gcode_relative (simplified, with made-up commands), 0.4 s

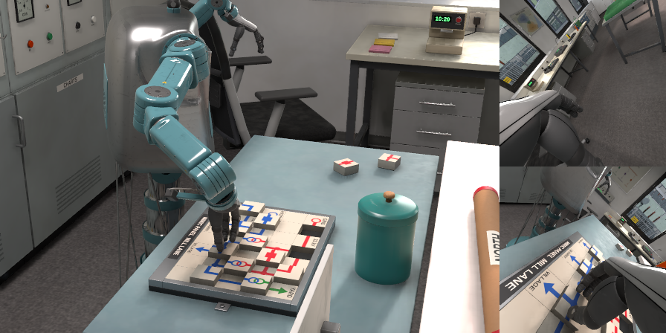R 48 -687 56, 0 0 -100, 51 86 0, 28, tips 16 27 124, 21 69 125, 4 72 126. L 353 422 181, 0 0 -100, -97 -26 0, 96, tips 15 12 123, 21 -106 124, 4 -106 125. Base. Camera -210 -1995 789, 21 90 -39, 97 -23 1

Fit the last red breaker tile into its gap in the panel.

T1 G91 G1 X46.9 Y25.4 Z21.6 A0.1 B0.0 C-3.6 S83.1
T1 M100 (thumb) -0.7 -10.2 -1.1
T1 M100 (index) 0.0 9.2 -0.6
T1 M100 (middle) 0.0 9.6 -0.9
